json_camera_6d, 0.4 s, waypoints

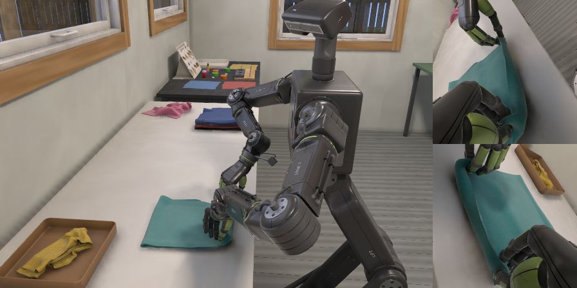R 63 196 1369, -3 91 42, -84 20 -50, 1, tips 17 41 123, 22 59 126, 3 56 126, -13 58 123, -30 61 111. L 13 283 1167, -13 92 37, 8 38 -92, 0, tips 15 -46 121, 22 -56 126, 3 -54 125, -13 -59 123, -30 -61 111. Base. Camera 1534, 0 -93 -38
{"right": {"position": [0.063, 0.196, 1.369], "rotation": [0.534, 0.368, -0.761, -0.845, 0.201, -0.496], "gripper": 0.001, "thumb": [0.017, 0.041, 0.123], "index": [0.022, 0.059, 0.126], "middle": [0.003, 0.056, 0.126], "ring": [-0.013, 0.058, 0.123], "little": [-0.030, 0.061, 0.111]}, "left": {"position": [0.013, 0.283, 1.167], "rotation": [0.989, 0.090, 0.119, 0.076, 0.379, -0.922], "gripper": 0.000, "thumb": [0.015, -0.046, 0.121], "index": [0.022, -0.056, 0.126], "middle": [0.003, -0.054, 0.125], "ring": [-0.013, -0.059, 0.123], "little": [-0.030, -0.061, 0.111]}, "base": [0.000, 0.000, 0.000]}

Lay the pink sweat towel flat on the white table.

{"right": {"position": [0.068, 0.195, 1.368], "rotation": [0.534, 0.367, -0.761, -0.845, 0.201, -0.496], "gripper": 0.046, "thumb": [0.015, 0.016, 0.125], "index": [0.021, 0.077, 0.125], "middle": [0.004, 0.077, 0.125], "ring": [-0.013, 0.077, 0.122], "little": [-0.028, 0.079, 0.110]}, "left": {"position": [0.019, 0.284, 1.164], "rotation": [0.989, 0.089, 0.117, 0.075, 0.378, -0.923], "gripper": 0.046, "thumb": [0.015, -0.016, 0.124], "index": [0.020, -0.077, 0.125], "middle": [0.004, -0.077, 0.125], "ring": [-0.013, -0.077, 0.122], "little": [-0.028, -0.079, 0.109]}, "base": [0.000, 0.000, 0.000]}
